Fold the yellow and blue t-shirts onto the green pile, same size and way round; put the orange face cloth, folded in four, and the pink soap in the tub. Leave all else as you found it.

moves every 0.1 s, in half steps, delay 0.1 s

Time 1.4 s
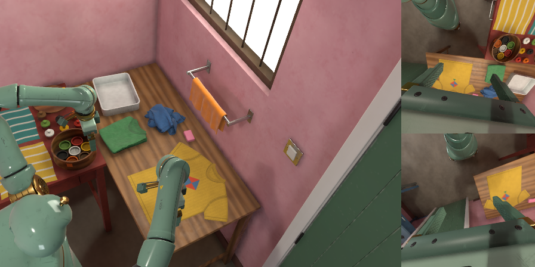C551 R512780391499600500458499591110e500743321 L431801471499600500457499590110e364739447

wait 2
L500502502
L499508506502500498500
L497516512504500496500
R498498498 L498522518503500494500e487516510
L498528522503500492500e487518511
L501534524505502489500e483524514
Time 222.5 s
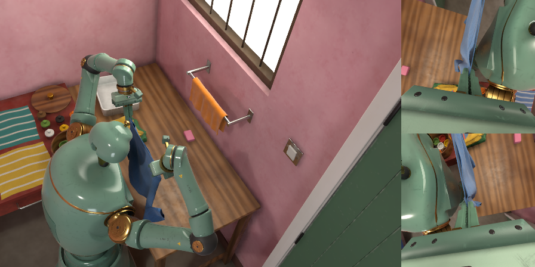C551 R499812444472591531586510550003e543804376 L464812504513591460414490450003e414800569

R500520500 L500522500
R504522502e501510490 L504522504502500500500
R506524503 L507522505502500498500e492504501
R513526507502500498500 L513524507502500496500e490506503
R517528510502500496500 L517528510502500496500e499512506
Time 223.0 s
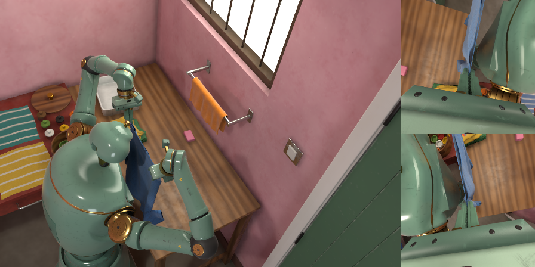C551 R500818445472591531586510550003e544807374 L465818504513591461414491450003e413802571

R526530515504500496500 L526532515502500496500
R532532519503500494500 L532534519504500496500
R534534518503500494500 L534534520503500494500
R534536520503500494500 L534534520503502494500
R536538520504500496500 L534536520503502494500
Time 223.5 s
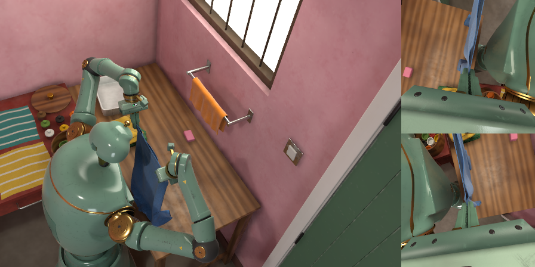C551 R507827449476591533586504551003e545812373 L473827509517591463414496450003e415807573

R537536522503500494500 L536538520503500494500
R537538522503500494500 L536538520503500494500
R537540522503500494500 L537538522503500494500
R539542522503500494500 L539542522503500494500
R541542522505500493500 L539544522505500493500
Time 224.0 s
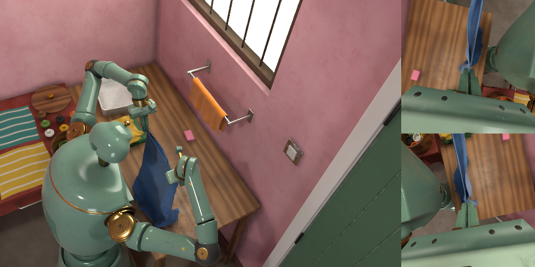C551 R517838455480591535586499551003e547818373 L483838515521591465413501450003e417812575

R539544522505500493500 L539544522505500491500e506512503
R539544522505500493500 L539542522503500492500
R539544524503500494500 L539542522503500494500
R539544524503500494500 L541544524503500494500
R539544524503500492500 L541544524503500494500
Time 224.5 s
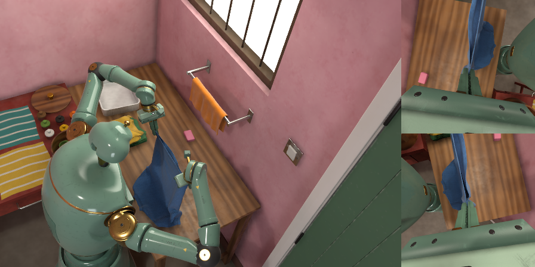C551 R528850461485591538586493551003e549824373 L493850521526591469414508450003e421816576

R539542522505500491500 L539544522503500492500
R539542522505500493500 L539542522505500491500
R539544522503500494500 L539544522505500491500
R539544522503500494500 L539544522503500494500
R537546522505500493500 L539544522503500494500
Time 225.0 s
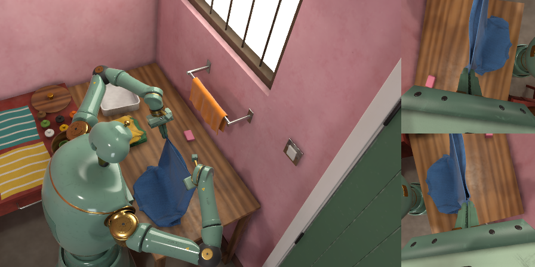C551 R539862467490591541585486550003e550830375 L504862527532590472414515451003e425821577

R537546522505500493500 L538544520503500492500
R539544522505500491500 L538544520503500492500
R539544522505500491500 L539546522503500492500
R537546522503500494500 L539546522505500493500
R537546522503500494500 L538544520505500493500e522514498
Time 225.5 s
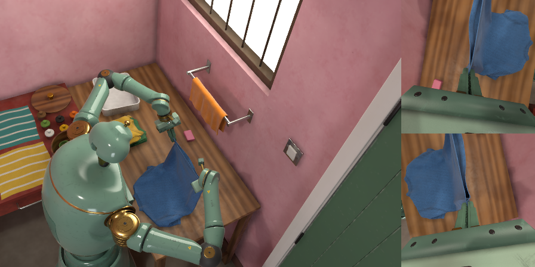C551 R549874473496589545584479550003e551836378 L515875533537589474415521451003e430827577

R539544522505500493500e503518512 L538544520503500492500e518514498
R537544522505502493500 L537544522503500492500
R537542522505502493500 L537542522503500494500
R537544522503500494500 L536542520503500494500
R536544520 L536542520
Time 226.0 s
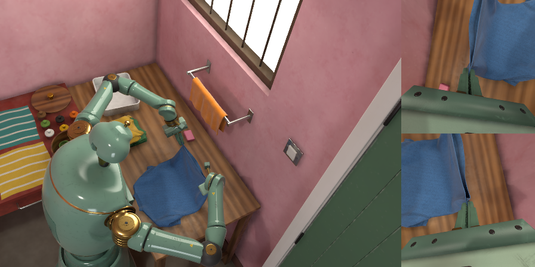C551 R559887480500588548583473549003e552842382 L525887539541588477416527452003e436832576

R534542520502500496500 L536542518502500496500
R534540520504500496500 L536542518502498496500
R534540520504500496500 L536540518503500494500
R534540520504502496500 L534540520
R532540519 L532540519502500496500
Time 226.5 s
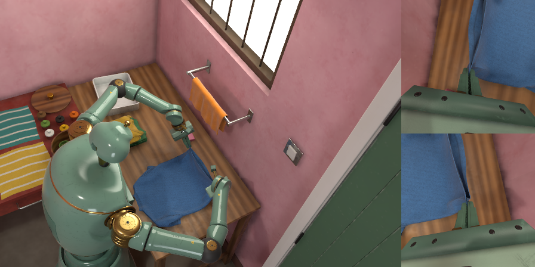C551 R569899485503587549582470549003e553848388 L535898545544587479417531453003e442839574

R530540517502500496500 L532538517
R528536517 L530536515
R526536515 L528534515
R526534515 L526534515
R524534513 L524532513
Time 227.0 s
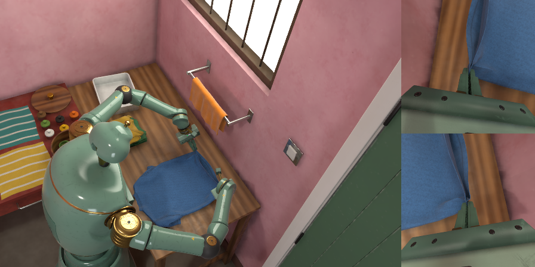C551 R577909490504587550582468548003e552853395 L543909550545587479418532453003e449845570

R519526510 L519526510
R513518507 L513518507
R506508503 L506508503
hold
R498498500
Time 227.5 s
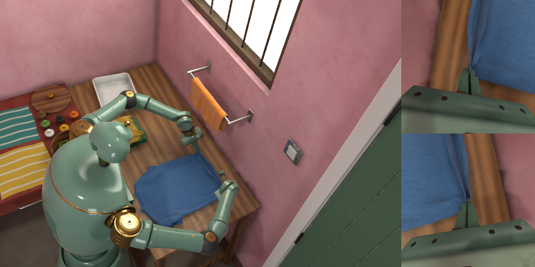C551 R581915492505587550582468548003e552856398 L546914552546587479418532453003e452848568

hold
hold
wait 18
R506504501 L504506504502500498500
R513510505 L509512507
R517514506502502500500 L511514509500498498500
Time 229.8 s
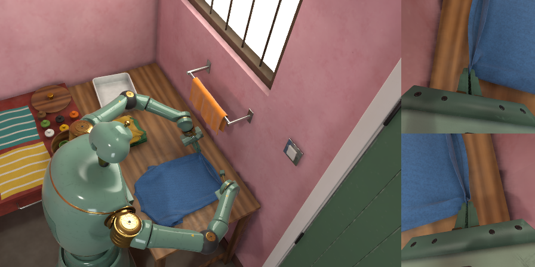C551 R582916492504587550582468548003e551856399 L547916552546586480418533453003e453849568

R517512504502502498500 L511512509
R510506501 L507508505
hold
hold
R498498500 L498498500
hold
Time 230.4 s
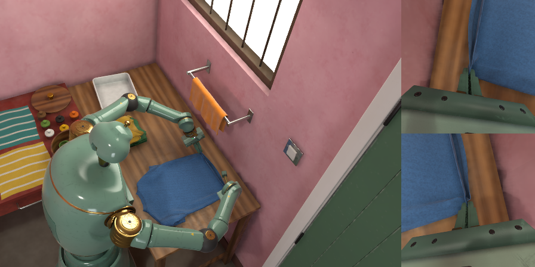C551 R584918493506586550582467547003e551857401 L549918554547586480419533452003e454851567

hold
hold
R500498500500500500525 L500498500500500500525
hold
hold
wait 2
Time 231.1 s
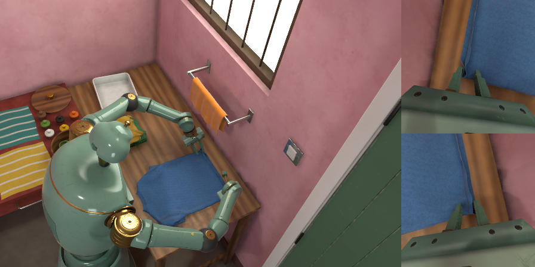C551 R584917493505586550582467547028e551857401 L549918554547586480419533452028e454851567

hold
hold
R502500502 L502498502
R507500505 L508498503
R511500509 L515500504
R515498510 L517500506
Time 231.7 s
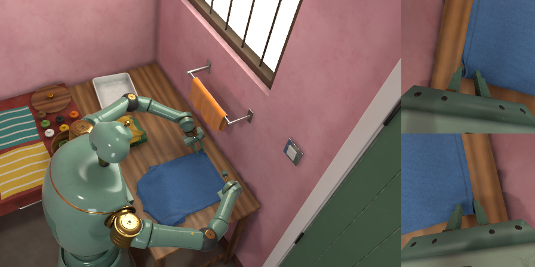C551 R585918494505586550582467547028e551857403 L550918554547586480419533452028e456851566

R517498512502500498500 L517498510502500498500
R517496512 L519496508
R513490511 L517488508
R511480509 L513480507
R502470504 L506470501
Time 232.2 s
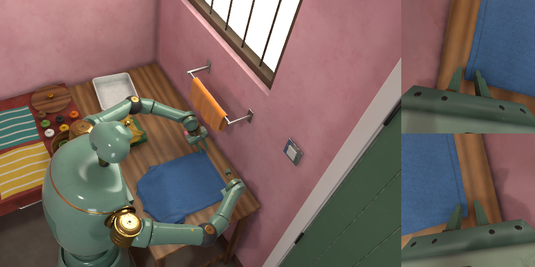C551 R590917497506586551582466547028e551857408 L555916557547586480419534452028e460851563

R494464499 L502466498
R483464490496506502500 L499466494500490502500
R472466485493514507500 L497470490497480506500
R462470480491520509500 L496478484493472509500
R457474479491522511500 L498484484493468509500
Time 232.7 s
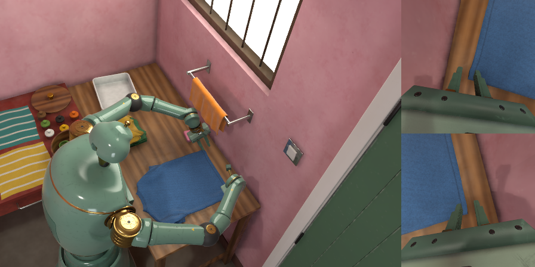C551 R586908495507588548585470543028e552851403 L555909555547587483423531444028e460845564

R453478477491522511500 L498488482495466509500
R451480477491522511500 L498490482493466509500
R451480477489522513500 L498490482493468509500
R451480477489522513500 L498488484493468509500
R451480475489522511500 L498490482493468509500
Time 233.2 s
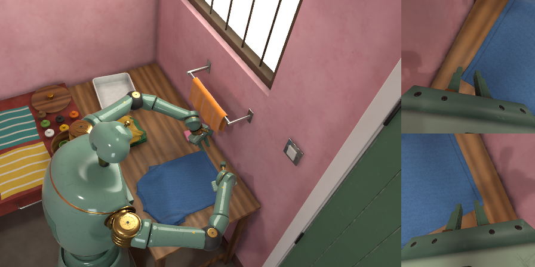C551 R574902490507592539595482526028e553846398 L555906551543590491441521422028e462841563

R451480475489522511500 L496490480493468511500
R451478477489522513500 L496488480493466511500
R451478477489522513500 L498488482493466509500
R451480477489520511500 L498490482495468509500
R449480477489520511500 L496490482495468509500
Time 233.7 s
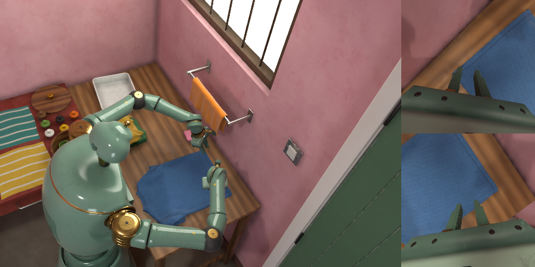C551 R561897483504596529600494507028e554841395 L555903546537593497467510406028e466838560

R449480477489522511500 L496490480493468509500
R449480479491522513500 L496490480493468509500e516482484
R448482482491524511500 L498490478495466509500
R446484486491526507500 L500492478495466507500
R443488490491528505500 L500494478497466506500
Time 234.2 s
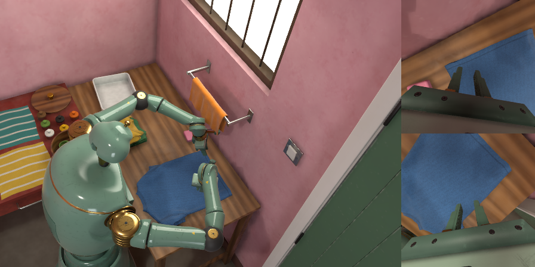C551 R548892478500598520599503486028e554838395 L554901541530595501496503400028e470834556

R441490493491530505500 L500494478496466504500
R439490493491532505500 L499496476498466504500
R439492495490532503500 L499496476498466504500
R441492496490532503500 L499496476498466504500
R441492494492532503500 L499498476496466504500
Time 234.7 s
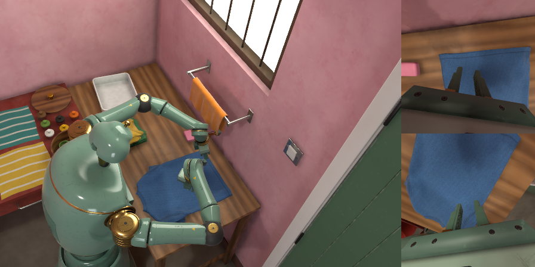C551 R532890476501599512591504458028e554837402 L555900535524597507527500404028e474833550

R439490495492532503500 L499498474496466504500
R439490495490532503500 L499498474499466506500
R439492495490530503500 L499496476499466506500
R441492494490530503500 L499496476498468504500
R449494496492526503500 L500496478498472502500
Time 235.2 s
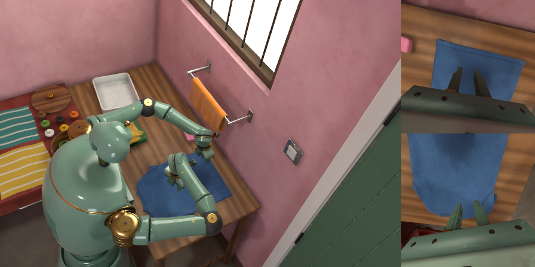C551 R516888475501600503575501433028e552837412 L555900528516598511556500417028e479832544

R462494498494520503500 L498498484498480502500
R480496498498510502500 L499498492500488502500
R492498499
R498500498 L500498498500500500500
hold
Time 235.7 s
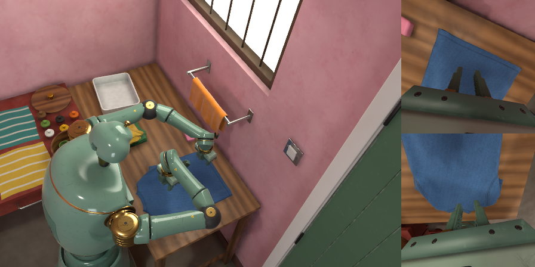C551 R510887475500600500566500425028e551838416 L555900525513598512566500425028e481832541

B500500499
B500500490
B500500473
B500500456
B500500446
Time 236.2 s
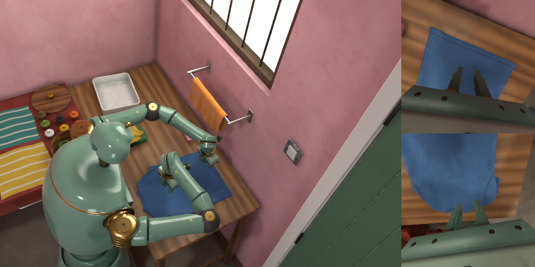C551 R512887468500600500560500420028e550838407 L561900516514598511560500420028e488832537

B500500445
B500500454
B500500470
hold
hold
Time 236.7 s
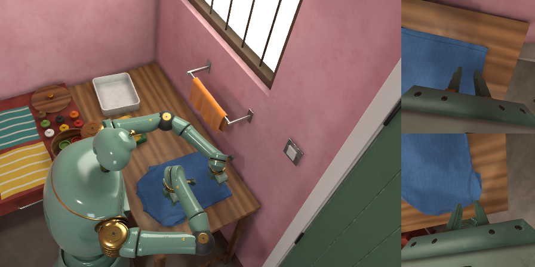C551 R516887456500600501549500413028e545838390 L571900496515598509549500413028e501832527

hold
hold
hold
hold
R502510496500500500518 L502506496500500500508
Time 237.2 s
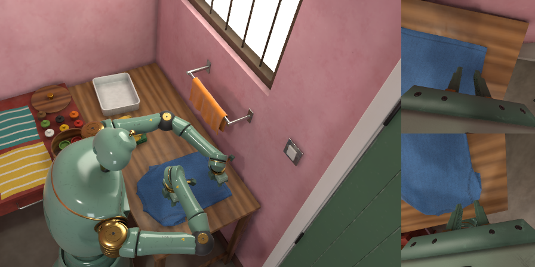C551 R516887456500600500549500413028e545838390 L570900496515598509549500413028e501832527

R503524492 L503514492
R506540485 L504526485500500498500
R508550483 L506532481
R508554481500498500500 L508534481502498498500
R510554481 L510534481
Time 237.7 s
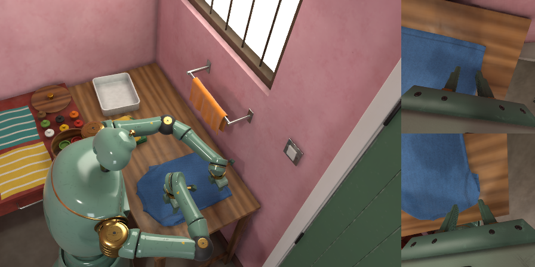C551 R518898452500600500550500413046e544844385 L572907493516598509550500413036e503837523

R510556481 L510534481
R510556481 L508536479500498498500
R508554481 L508534481
R508552481500498498500 L508534481502500496500
R506542485 L506526483
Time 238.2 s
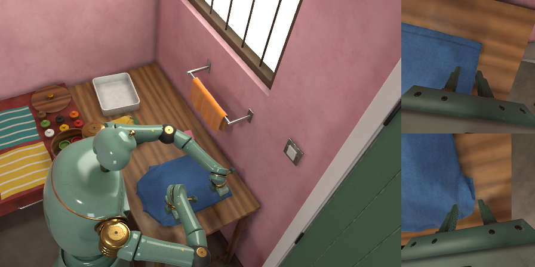C551 R520913447500600500550500414046e543852379 L575916488517598510550500414036e504844516

R505530489 L505520489
R503516494500500500500 L501508494
L500502498
hold
hold
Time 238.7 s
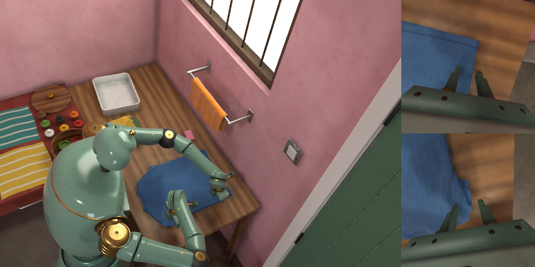C551 R521917446500600500551500414046e542854377 L576919486518598511550500414036e504846513

hold
R498500500 L498500500500498500500
R496504502
R496510502 L500502500
R498512502 L500504500
R498510502 L500504500
R498508502 L500502500
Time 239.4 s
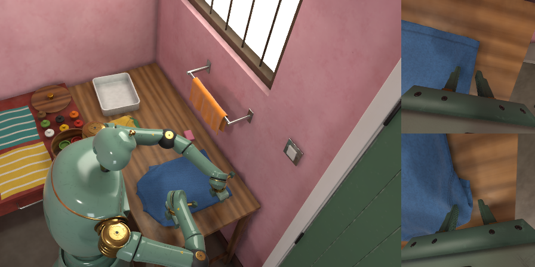C551 R521919446500600500551500414046e542855378 L576920486518598511551500414036e504847513

R498506500 L500502500
L500504500
R500502498 L500504500
R500504500 L500504500
R498504500 L500504500
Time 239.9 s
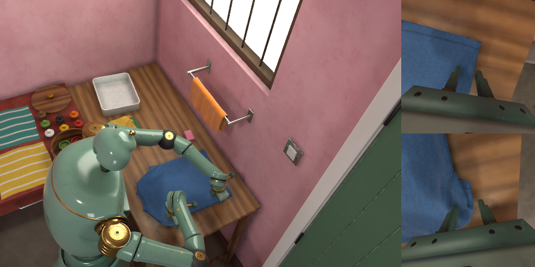C551 R521921446500600500551500414046e542856378 L576921487518598511551500414036e504847512

R498504500 L500504500
R498504500 L500504500
R500504500
R500504500
hold
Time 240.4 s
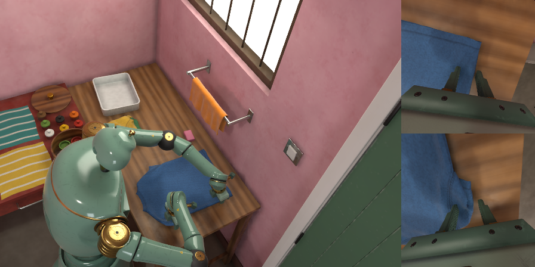C551 R521922446500600500551500414045e542857378 L576921487518598511551500414036e504848512

hold
R498504502500500500460 L498504502500500500464
R495502507500500500460 L497504506
R493502511498500500460 L495504509
R493504511 L495504511
R491504513 L493504513
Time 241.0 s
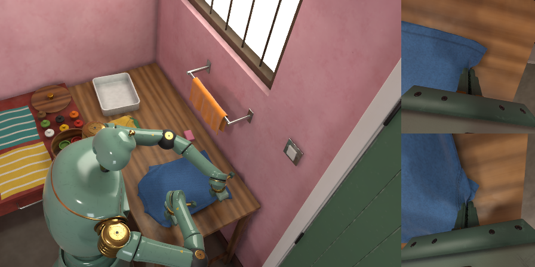C551 R520922448500600500551500414003e542857380 L575921488518598511551500414003e504847514

R491504511 L493504513
R493504509 L495504511
R495504507 L495504507
R496502504 L496504504500500500500
hold
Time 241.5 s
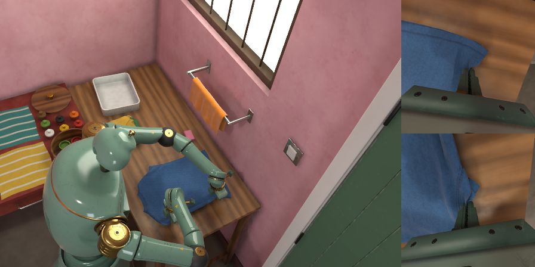C551 R519922450500600500551499414003e542857383 L574921489518598511551500414003e504847516

hold
R500504500
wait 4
R496498504 L497500506496500498500
R495490509498500498500 L493494511492500497500
R492480515493500495500 L492486515489500495500
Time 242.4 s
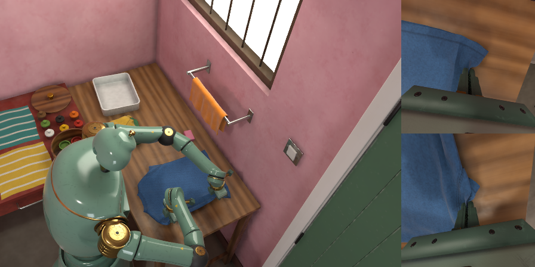C551 R518921451500600499551499414003e542857384 L574921490519598508550497414003e503846520

R490470519491500495500 L490478517485498494500
R488468519491500495500 L490476517483498492500
R488470519491500495500 L488478517483500492500
R486472522489500495500 L488478517483500492500
R486470522489500495500 L490478517483500490500
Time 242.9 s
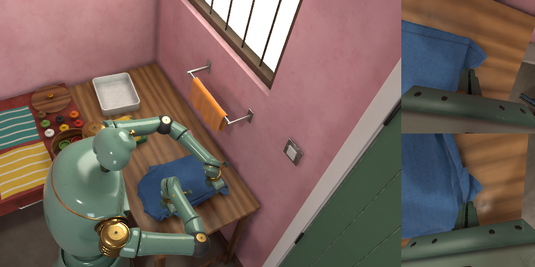C551 R515913456505599491551490414003e543851397 L571915495527596495550482416003e498845535

R486472522491500493500 L490480517483500490500
R487474524491500493500 L488480517483500490500
R487476524489500495500 L488482517483500492500
R485478524489500495500 L488484519483500490500
R485484524491500495500 L488488519483500490500
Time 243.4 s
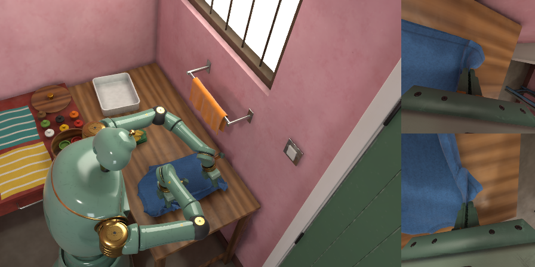C551 R512907463510598482550479416003e541844410 L568910500535592481548465420003e490846548

R483492526491500495500 L488492519483500492500
R483500526491500495500 L488498519483502492500
R483508526491500495500 L486506522485500492500
R483514526493500495500 L486508522485500490500
R483516526493500495500 L486512522485500492500
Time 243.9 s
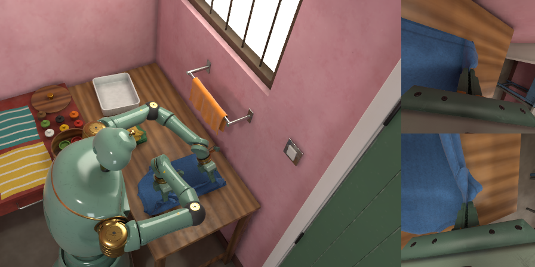C551 R508907470515596474548470418003e536842423 L565911506543585469545450426003e480851557

R483520526493500495500 L486514522485500492500
R483522526496500496500 L486516520485500492500
R485524524498500498500 L486518520487500491500
R486524522 L488520517487500493500
R488522517 L489518513489500495500
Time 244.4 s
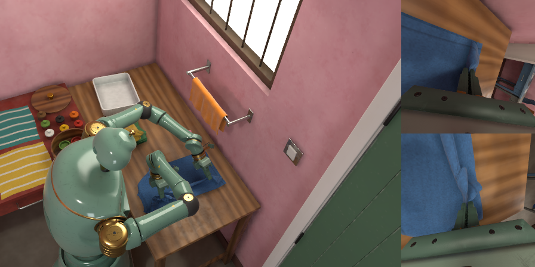C551 R504913476517594471547466419003e530846432 L562915511549577459541438432003e471858563

R491516513 L493514509494500497500
R497508506 L496506504
hold
hold
hold
R496504502 L496504502
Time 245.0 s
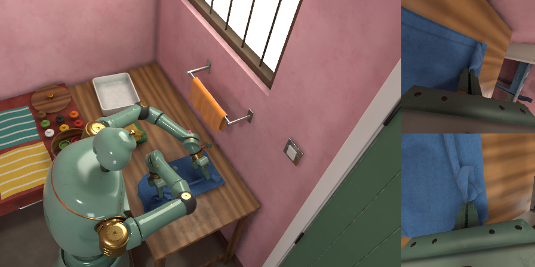C551 R503916478517594471548466419003e528847433 L561917513550575457540436434003e469860564

R496508504 L496508504
L496506504
R500502500
hold
hold
hold
